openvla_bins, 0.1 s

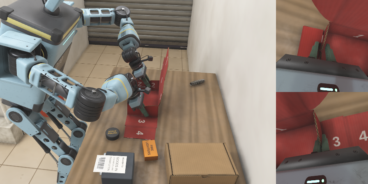R 41 109 1201, 48 75 45, -13 57 -81, 3. L 62 -47 1379, 50 74 45, -12 57 -81, 24. Base. Camera 799, 1 -82 -58

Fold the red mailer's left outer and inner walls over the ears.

128 128 128 128 128 128 1 128 112 121 126 128 131 55 128 128 128
